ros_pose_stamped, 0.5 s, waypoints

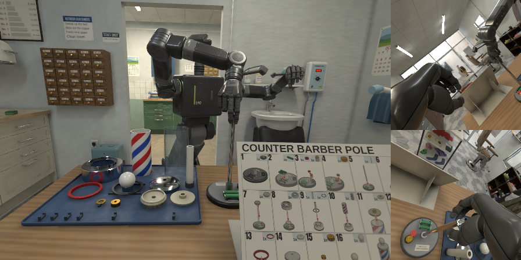R 555 -161 295, 0 0 -100, 72 -69 0, 20, tips 15 29 124, 24 64 125, 6 65 125, -10 41 63, -22 40 56. L 443 269 426, 48 -51 -71, -39 60 -70, 16, tips 15 -31 124, 21 -62 125, 4 -62 126, -12 -62 122, -28 -65 109. Base. Camera 1067 -584 397, -86 46 -22, 47 88 2
right_pose: {position: {x: 0.5554, y: -0.1614, z: 0.2947}, orientation: {x: 0.920, y: 0.392, z: 0.000, w: 0.001}}
right_gripper: {position: 0.0201}
right_thumb: {thumb_x: 0.0150, thumb_y: 0.0292, thumb_z: 0.1242}
right_index: {index_x: 0.0240, index_y: 0.0642, index_z: 0.1253}
right_middle: {middle_x: 0.0061, middle_y: 0.0646, middle_z: 0.1253}
right_ring: {ring_x: -0.0099, ring_y: 0.0410, ring_z: 0.0628}
right_little: {little_x: -0.0221, little_y: 0.0401, little_z: 0.0558}
left_pose: {position: {x: 0.4425, y: 0.2687, z: 0.4260}, orientation: {x: -0.287, y: 0.880, z: -0.343, w: 0.161}}
left_gripper: {position: 0.0158}
left_thumb: {thumb_x: 0.0152, thumb_y: -0.0314, thumb_z: 0.1244}
left_index: {index_x: 0.0209, index_y: -0.0620, index_z: 0.1254}
left_middle: {middle_x: 0.0041, middle_y: -0.0623, middle_z: 0.1257}
left_ring: {ring_x: -0.0124, ring_y: -0.0623, ring_z: 0.1217}
left_little: {little_x: -0.0277, little_y: -0.0651, little_z: 0.1094}
base: {forward: 0.0000, left: 0.0000, turn_left: 0.000}

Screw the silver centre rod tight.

right_pose: {position: {x: 0.5550, y: -0.1617, z: 0.2940}, orientation: {x: 0.608, y: 0.794, z: 0.000, w: -0.003}}
right_gripper: {position: 0.0119}
right_thumb: {thumb_x: 0.0151, thumb_y: 0.0331, thumb_z: 0.1240}
right_index: {index_x: 0.0240, index_y: 0.0591, index_z: 0.1252}
right_middle: {middle_x: 0.0061, middle_y: 0.0593, middle_z: 0.1253}
right_ring: {ring_x: -0.0099, ring_y: 0.0410, ring_z: 0.0656}
right_little: {little_x: -0.0210, little_y: 0.0393, little_z: 0.0588}
left_pose: {position: {x: 0.4428, y: 0.2692, z: 0.4259}, orientation: {x: -0.287, y: 0.880, z: -0.341, w: 0.161}}
left_thumb: {thumb_x: 0.0152, thumb_y: -0.0323, thumb_z: 0.1236}
left_index: {index_x: 0.0209, index_y: -0.0625, index_z: 0.1256}
left_middle: {middle_x: 0.0041, middle_y: -0.0625, middle_z: 0.1258}
left_ring: {ring_x: -0.0124, ring_y: -0.0622, ring_z: 0.1218}
left_little: {little_x: -0.0277, little_y: -0.0654, little_z: 0.1095}
base: {forward: -0.0003, left: -0.0008, turn_left: 0.000}
